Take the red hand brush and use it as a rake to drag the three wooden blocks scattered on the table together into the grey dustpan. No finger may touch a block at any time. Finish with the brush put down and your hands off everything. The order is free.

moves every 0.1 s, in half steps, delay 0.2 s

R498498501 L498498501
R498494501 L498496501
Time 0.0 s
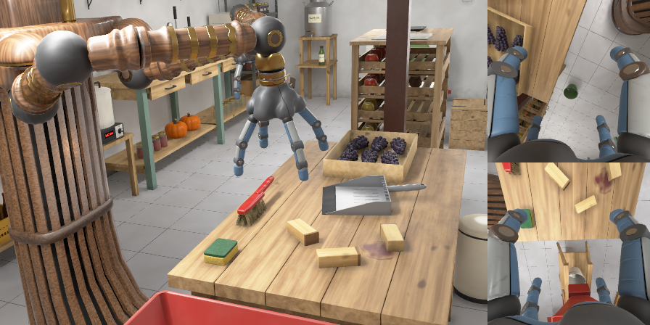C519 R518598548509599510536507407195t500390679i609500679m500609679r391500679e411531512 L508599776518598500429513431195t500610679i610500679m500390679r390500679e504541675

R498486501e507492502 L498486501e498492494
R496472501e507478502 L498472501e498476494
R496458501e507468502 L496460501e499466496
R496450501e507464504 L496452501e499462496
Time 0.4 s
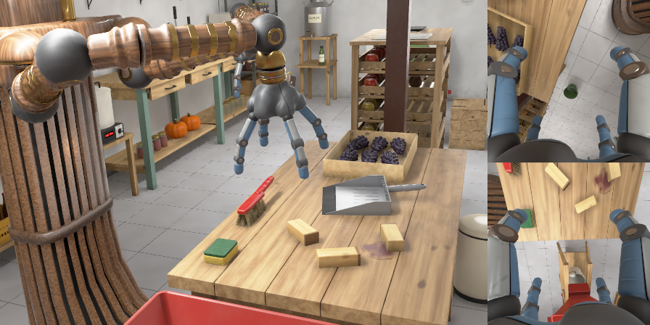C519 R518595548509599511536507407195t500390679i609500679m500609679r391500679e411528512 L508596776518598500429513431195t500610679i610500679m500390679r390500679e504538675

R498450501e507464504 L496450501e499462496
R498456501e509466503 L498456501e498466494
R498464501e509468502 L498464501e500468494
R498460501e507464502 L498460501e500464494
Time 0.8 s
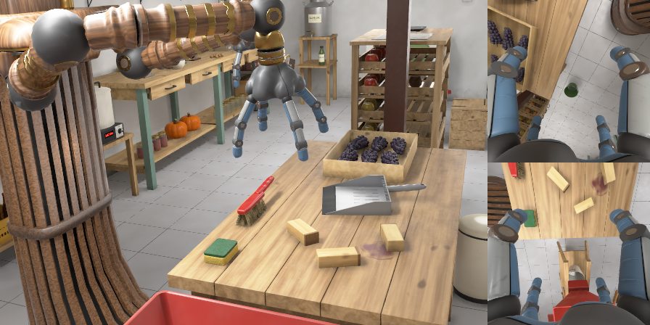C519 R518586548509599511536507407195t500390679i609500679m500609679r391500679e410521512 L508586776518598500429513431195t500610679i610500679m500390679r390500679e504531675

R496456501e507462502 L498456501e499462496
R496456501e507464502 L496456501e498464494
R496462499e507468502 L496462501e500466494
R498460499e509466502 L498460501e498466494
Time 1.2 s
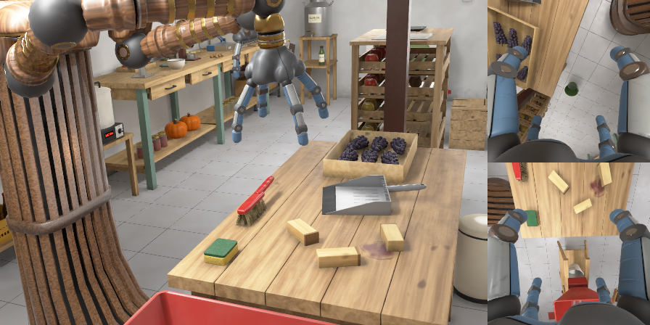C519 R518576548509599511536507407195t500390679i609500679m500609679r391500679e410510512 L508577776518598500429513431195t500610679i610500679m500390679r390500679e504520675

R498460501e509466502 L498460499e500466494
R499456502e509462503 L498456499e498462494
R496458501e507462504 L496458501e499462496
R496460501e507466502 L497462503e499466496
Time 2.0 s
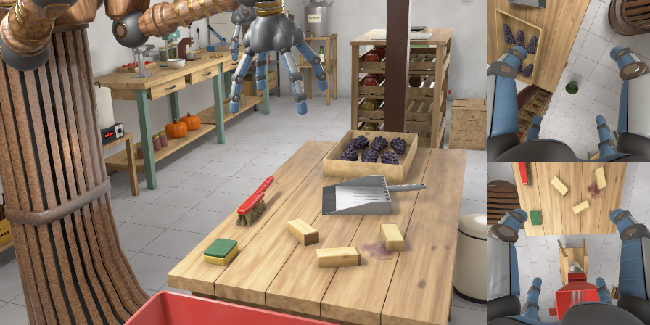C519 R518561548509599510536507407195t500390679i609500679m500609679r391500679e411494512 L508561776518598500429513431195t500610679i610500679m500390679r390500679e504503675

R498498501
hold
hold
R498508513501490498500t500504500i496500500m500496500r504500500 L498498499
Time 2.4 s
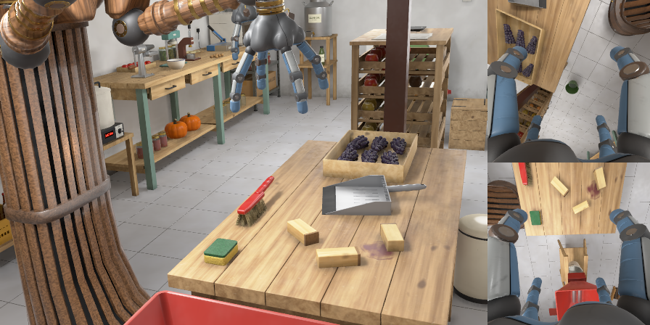C519 R518561548508599511536507407195t500390679i609500679m500609679r391500679e411494512 L508561776518598500429513431195t500610679i610500679m500390679r390500679e504503675

R498522528505478496500t500510500i490500500m500490500r510500500 L501500496
R499540546506464494500t500511500i488500500m500488500r512500500 L506504492
R502554562508454493500t500510500i489500500m500489500r511500500e524554497 L510506491499500498500
R503560570510448493500t500507500i489500500m500489500r511500500e529562500 L510506491
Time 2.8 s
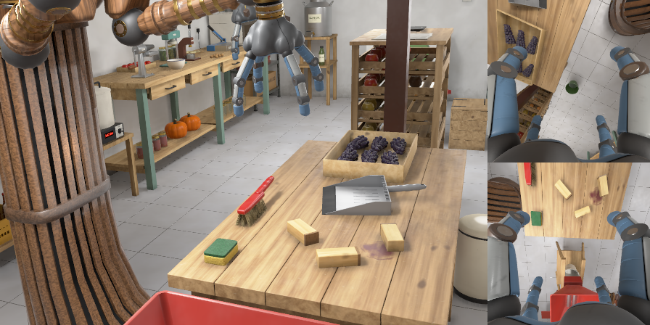C519 R518564553509599514546508412185t500398679i602500679m500602679r398500679e411497511 L508562776518598500429513430195t500610679i610500679m500390679r390500679e504504674

R503560572512448490500t500505500i489500500m500489500r511500500e530566501 L508506491
R501560573512448490500t500505500i489500500m500489500r511500500e533568507 L508506491
R501560571512446490500t500506500i489500500m500489500r511500500e537570512 L508506491499502498500
R501560571512446492500t500508500i489500500m500489500r511500500 L510506491
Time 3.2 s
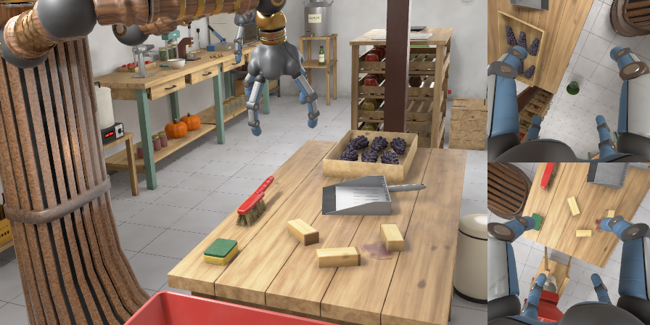C519 R519579570507596526580510441159t500408679i587500679m500587679r413500679e417512511 L511564773519598500429513430195t500610679i610500679m500390679r390500679e503505671

R501560573512448492500t500508500i489500500m500489500r511500500 L510506491499500498500
R502558575510448491500t500509500i489500500m500489500r511500500 L510506491
R503558572510448491500t500509500i489500500m500489500r511500500e546558534 L507508489499500498500
R502558575512446490500t500509500i488500500m500488500r512500500 L507506489
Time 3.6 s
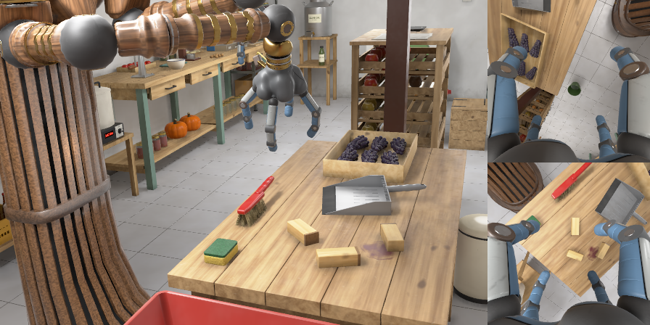C519 R520593586500593535597508479136t500418679i574500679m500574679r426500679e425527515 L514565771520598499429514431195t500610679i610500679m500390679r390500679e503507669

R502556575512446490500t500509500i488500500m500488500r512500500 L508506491
R502556575510448491500t500509500i488500500m500488500r512500500 L510506491501500498500
R502556575510448491500t500511500i488500500m500488500r512500500e548550556 L509506489
R500558575510448493500t500512500i494500500m500494500r506500500e551546564 L507506489499502498500
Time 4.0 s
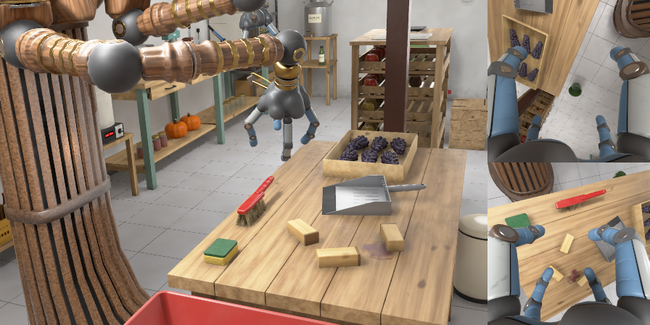C519 R520606603490591541598501520111t500429679i560500679m500560679r440500679e435540524 L517567769521598500429515431195t500610679i610500679m500390679r390500679e502508667

R500556575510448491500t500512500i495500500m500495500r505500500e547542565 L508506491
R499556578512446490500i498500500m500498500r502500500e547544571 L510506491
R498554576512446490500t500503499i493500498m500493498r507500498 L509504489
R499554578510448491500t500503500i499500500m500499500r501500500 L507506489499500498500
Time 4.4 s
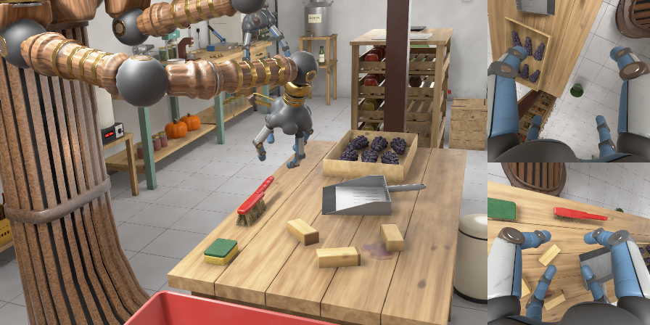C519 R521618619479588543582492557089t500443679i552500679m500552679r448500679e445549537 L519569767521598499429515431195t500610679i610500679m500390679r390500679e501509665

R499552578510448491500t500503499i498500499m500498499r502500499 L507506489
R497550580510448491500t500506499i496500499m500496499r504500499e541526594 L507506489
R495550581509448489500t500501500i502500500m500502500r498500500e540520599 L509504489501500498500
R495548581511446488500t500501501e536520604 L509504489
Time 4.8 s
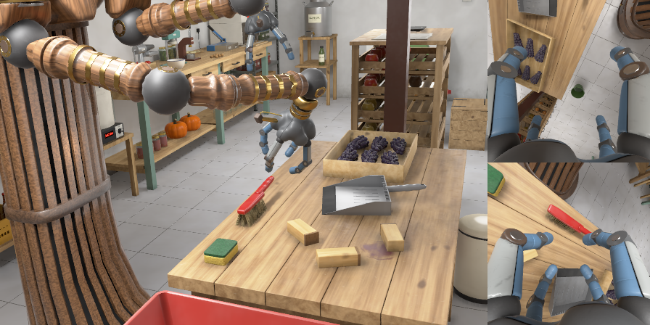C519 R520630637467586539552482584082t500447678i549500678m500549678r451500678e454557556 L522571764522598499429515431195t500610679i610500679m500390679r390500679e500511663

R493548580512446490500e532520612 L507506488
R493546581510448491500 L507506488
R492542584509448489500 L509504489499502498500
R490540585509448489500 L509504489
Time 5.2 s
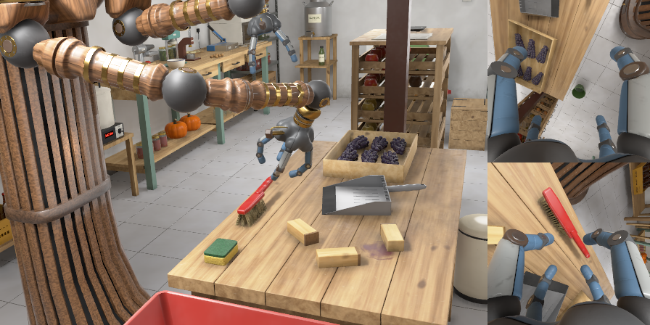C519 R520641654458585531513472595083t500448679i551500678m500551678r449500678e461561579 L524573762523597500429516431195t500610679i610500679m500390679r390500679e499512660

R489538581510450491500 L507504489499500498500
R490526564508460491500 L503504491
R492514542506474492500 L502502493
R493506519503488495500
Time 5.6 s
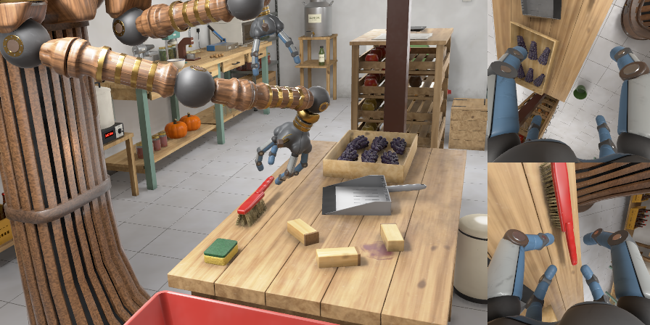C519 R518650671454586521477465591083t500448679i551500678m500551678r449500678e463564605 L527574761524597499429517432195t500610679i610500679m500390679r390500679e499513658

R495500504
hold
hold
hold
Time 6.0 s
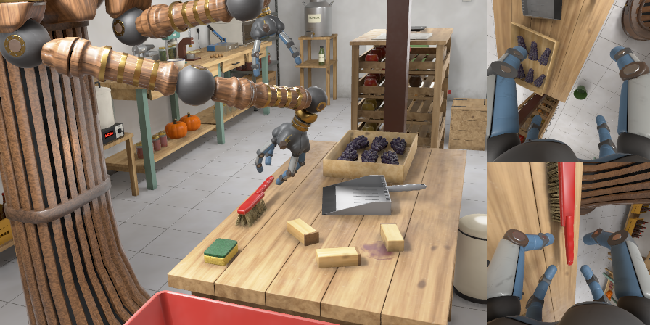C519 R518651674454587519471465589083t500448679i551500678m500551678r449500678e462564608 L527574760524597499429517432195t500610679i610500679m500390679r390500679e498513658

R496498499 L496498499
L495496497
R493496498 L493496498
L493496498
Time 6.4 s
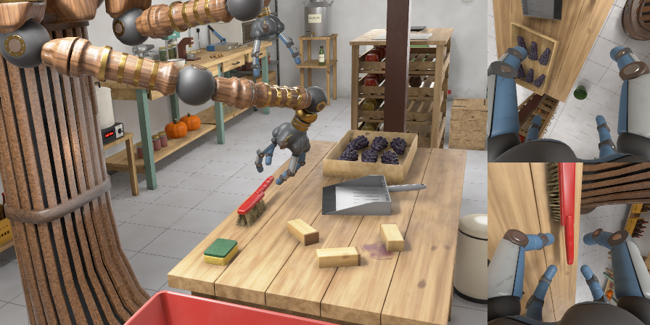C519 R518651674454587519472465589083t500448679i551500678m500551678r449500678e462564608 L527574760524597499429517432195t500610679i610500679m500390679r390500679e498513658

hold
hold
hold
R482516503t500506499i496500500m500496500r504500500
R471536507500498500500e495516506
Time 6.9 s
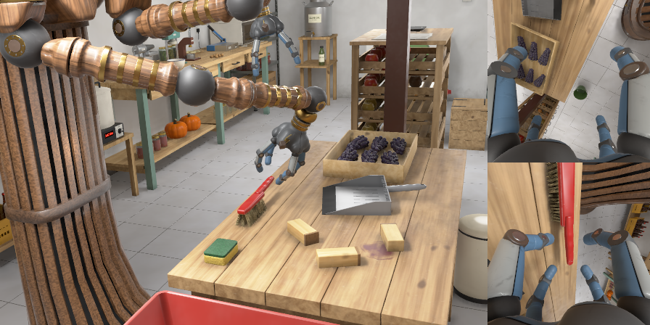C519 R518650674454587520472465589083t500448679i551500678m500551678r449500678e462564607 L527574760524597499429517432195t500610679i610500679m500390679r390500679e498513658

R467546508t500506499i496500500m500496500r504500500
R473542506t500504500i496500500m500496500r504500500
R475536508t500504500i496500500m500496500r504500500
R480526504t500504500i496500500m500496500r504500500
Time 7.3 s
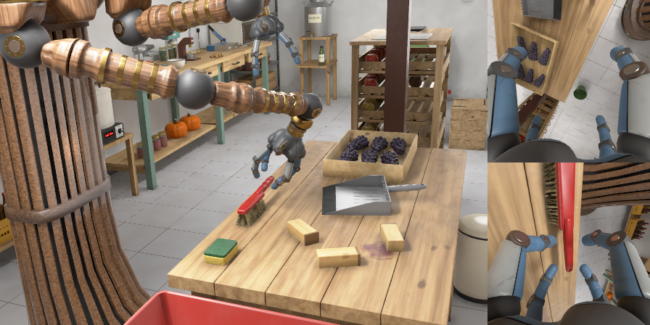C519 R513658675454587519471465589073t500454678i547500678m500548678r452500678e461568606 L527574760524597499429517432195t500610679i610500679m500390679r390500679e498513658

R486516502t500504500i496500500m500496500r504500500
R492508500t500504500i496500500m500496500r504500500
R494502500t500504500i496500500m500496500r504500500
Rt500504500i496500500m500496500r504500500
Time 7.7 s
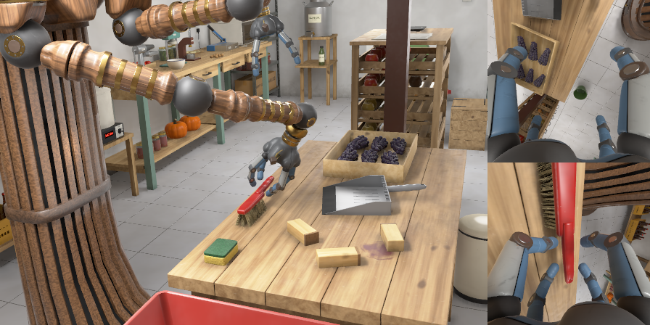C519 R510664677454587519471465589064t500459678i543500678m500543678r457500678e460571606 L527574760524597499429517432195t500610679i610500679m500390679r390500679e498513658

Rt500504500i496500500m500496500r504500500
Rt500504500i496500500m500496500r504500500
Rt500504500i496500500m500496500r504500500
Rt500504500i496500500m500496500r504500500
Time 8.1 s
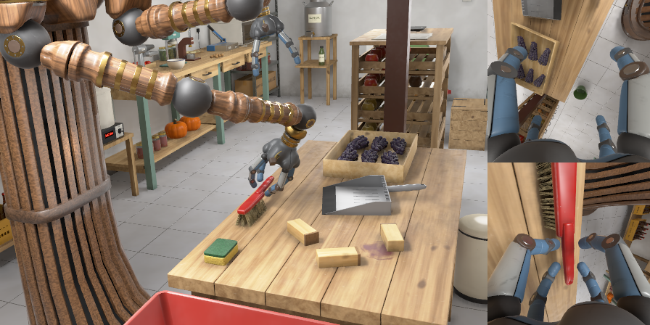C519 R509664677454587519471465589055t500464678i539500678m500539678r461500678e460571605 L527574760524597499429517432195t500610679i610500679m500390679r390500679e498513658

Rt500504500i496500500m500496500r504500500
Rt500504500i496500500m500496500r504500500
Rt500499500i496500500m500496500r504500500
Ri496500500m500501500r504500500
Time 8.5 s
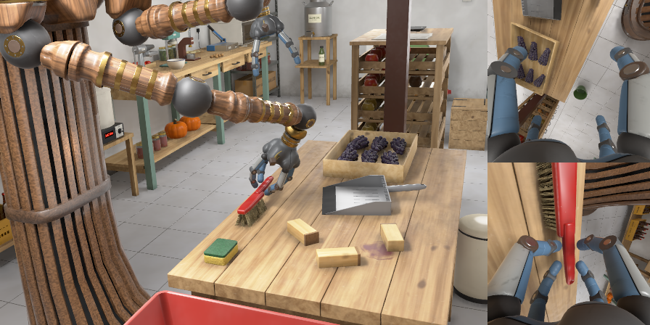C519 R509664677454587519471465589046t500468679i534500679m500535679r466500679e460571605 L527574760524597499429517432195t500610679i610500679m500390679r390500679e498513658

Ri495500500r504500500
Rt500505498i494500497m500493497r506500497
Rt500516493i479500489m500477489r521500489
Rt500525487i467500479m500464480r533500480
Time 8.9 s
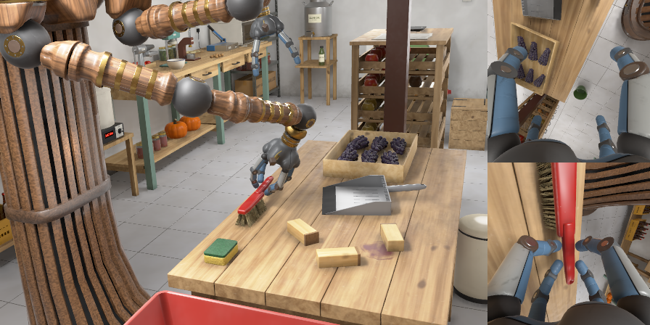C519 R509664677454587519471465589047t500468679i530500679m500534679r470500679e460571605 L527574760524597499429517432195t500610679i610500679m500390679r390500679e498513658

Rt500526485i467499478m499465478r532501479
Ri472496482m495473483r529503481
Ri475492484m493478486r527507482
Ri475490484m492478487r526509482
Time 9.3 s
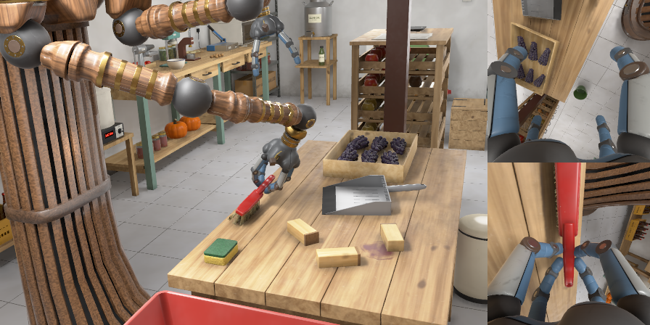C519 R509665677454587519471465589024t500476676i520505673m505519672r480494674e460571605 L527574760524597499429517432195t500610679i610500679m500390679r390500679e498513658

Ri475489484
hold
Rt500522486i475488484m490478487r527510482
R497496497i475487484r527511482
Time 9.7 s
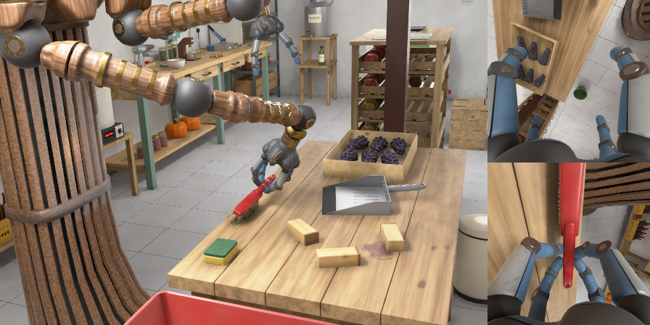C519 R509664677454587519471465589024t500476676i520505673m505519673r480495674e460571605 L527574760524597499429517432195t500610679i610500679m500390679r390500679e498513658

Ri476486484
Ri476485484m489478487r527512482
R496496499
Rt501523485i476483484m488479487r527513481
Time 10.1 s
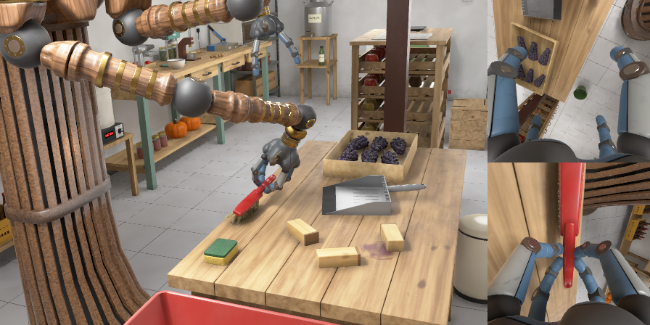C519 R510664676454587519471465589024t500476676i520505673m505519673r480495674e460571605 L527574760524597499429517432195t500610679i610500679m500390679r390500679e498513658

R498482499
R498456499t501523485i476481484m487479487r527514481
R497436497e512468484
R499428496499496496500
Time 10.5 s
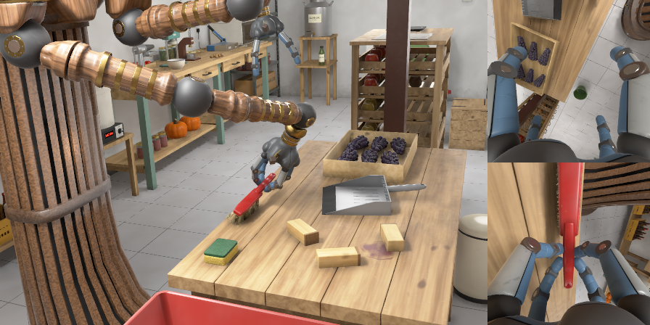C519 R510660677454587519471465589024t500475676i520504674m505519673r480495674e461570603 L527574760524597499429517432195t500610679i610500679m500390679r390500679e498513658

R503438491495490489500t501524484i476480483m485479487r527515481 L502502493e497498497
R509456481491480478500t501524484i476479483 L514512483499500498500e493506485
R515470473488472468500 L530526468501502496500e487522472
R517476466489468464500t501524483i476477483m484480487r528516480 L548540450500502494500e482536462
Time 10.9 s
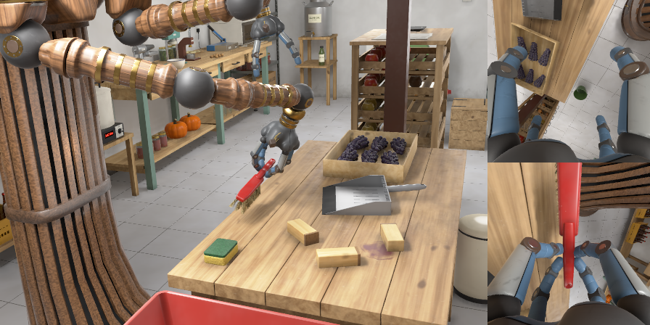C519 R511648674462591513461471587024t500475676i520504674m505519673r480495674e463561595 L528575758524597499429517432195t500610679i610500679m500390679r390500679e498513657

R517482459490468461500 L559550438500502492500e476538457
R518488455492468459500t501525483m483480488r528517480 L562552437500502492500e474536456
R513494454495466457500 L562552435500502492500e476540461
R514496450500466458500 L562550437500502492500e476538463
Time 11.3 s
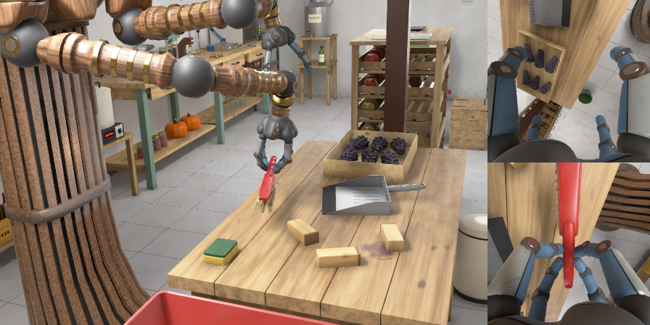C519 R517646666489599501435492576024t500476676i521504674m505520673r480495674e463553583 L541586747529596498429520433195t500610679i610500679m500390679r390500679e493520648

R515502445502468458500t501525483m482480487r528518480 L563550439500502492500e477536467
R514508443504468457500t501525483m481480487 L564552437500502492500e479534473
R517514440506468458500t501525483r528519480 L566550436500504492500
R520522435511466459500t501525483m480480487 L565550438499504490500
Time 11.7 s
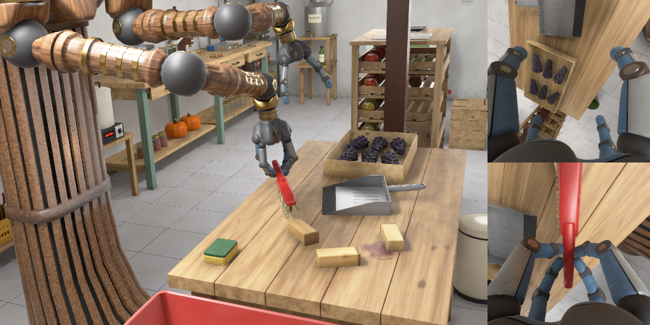C519 R522646654521598504419515557024t500476675i520504674m504520673r480495674e459549563 L556598733533594497429523433195t500610679i610500679m500390679r390500679e488527641

R517528440512470465500t501525483r527520481 L565548438499502490500
R511530455508478472500t502525483 L564548437500502492500e485530484
R506522473505488482500t502525483m480480487r526521481 L566548436500502492500e488526489
R503510489t502525483m479480487 L567548440499502490500e489534491
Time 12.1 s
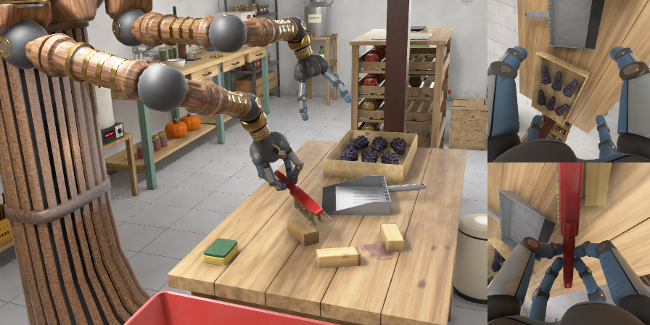C519 R527652643543588518415533541024t500476675i520504674m504520673r479495674e448555544 L571609719538592496429527435195t500610679i610500679m500390679r390500679e485535637

Rt502525483 L568548442499502490500e493538496
R498498501499500498500t502525483i477476484r527522481 L569546439500502492500e496538501
Rt502525483m478479487 L569546439500502492500e499534504
Rt502525483m478479486 L569544437499504490500e505534511
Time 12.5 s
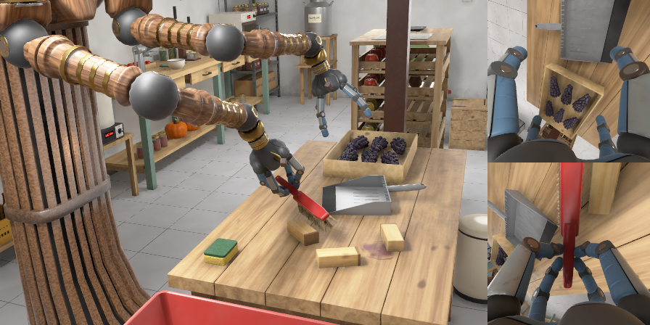C519 R527654642545587521415535539024t500476675i520504674m504520673r479495674e446557542 L584618707542590495430530435195t500610679i610500679m500390679r390500679e483539636

Rt502525483r527523481 L569544439499504490500e506532513
R498496499498500499500t502525483 L571542439499502490500e510534518
R498496501t502525483 L572540441499502490500e513536523
Rt502525483 L574540440499502490500e517534528
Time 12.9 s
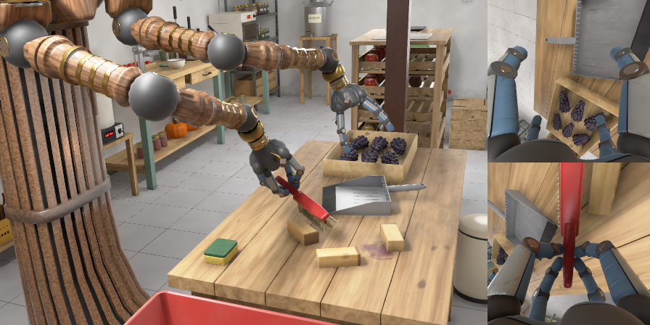C519 R527654641546586521415536539024t500476675i520504674m503520674r479496674e446557542 L602630692548588494430533437195t500610679i610500679m500390679r390500679e484548638

Rt502525483 L574538440500502492500e521534535
Rt502525483 L574536440500502492500e525534542
Rt502525483 L574534440499502490500e530532550
Rt502525483 L576532441499502490500e535532560
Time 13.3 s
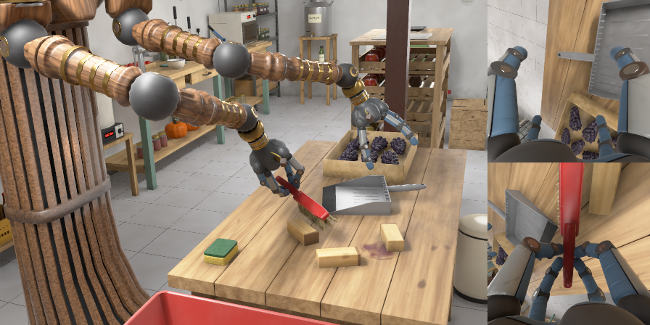C519 R527654642546586521415536539024t500476675i520504674m503520674r479496674e446557542 L619639678552585493431536437195t500610679i610500679m500390679r390500679e488554645

Rt502525483 L566524449499504490500e536528562
Rt502525483 L547516463
Rt502525483 L527506479
Rt502525482 L508500493
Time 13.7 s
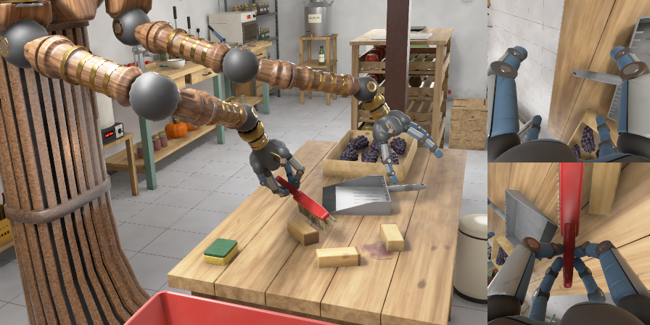C519 R527654642546586521415536539024t500476675i520504674m503520674r479496674e446557542 L633646667555583492432539438195t500610679i610500679m500390679r390500679e494559655

Rt502525482
Rt502525482
Rt502525483
Rt502525483 L496496501499500498500
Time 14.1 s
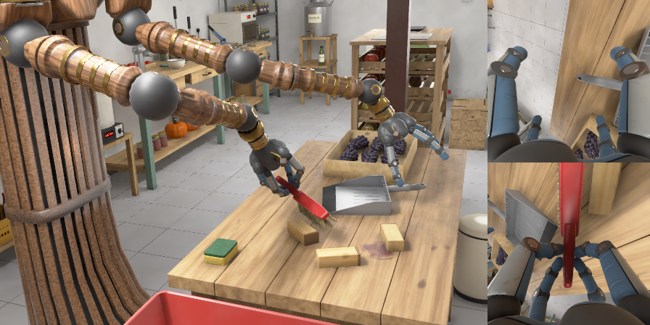C519 R527654642546586521415536539024t500476675i520505674m503520674r479496674e446557542 L635646666556582491432540438195t500610679i610500679m500390679r390500679e495559657

Rt502525482
R498498501t502525482
Rt502525482
Rt502525482
Rt502525482
